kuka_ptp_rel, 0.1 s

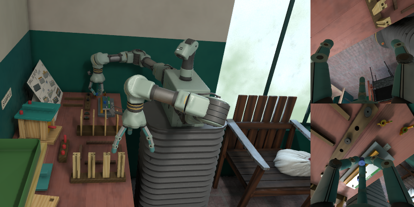R joints 92 72 -92 94 125 -109 -131, 456 -480 80, 1 -1 -100, -99 -14 -1, 14, tips 0 -16 146, 12 8 145, -12 7 145. L joints -5 118 23 112 -96 115 -98, 339 419 289, 0 0 -100, 0 -100 0, 142, tips 0 82 147, 71 -41 147, -71 -41 147. Torso joints 309. Base. Camera 493 1381 946, -21 -87 -44, -98 18 10

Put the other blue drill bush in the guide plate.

R: PTP_REL {A1 -0.09, A2 0.94, A3 0.02, A4 3.81, A5 -0.11, A6 -0.16, A7 0.96}
R: GRIP(0.0)
L: PTP_REL {A1 -0.07, A2 0.02, A3 0.02, A4 -0.04, A5 0.02, A6 -0.03, A7 -0.01}
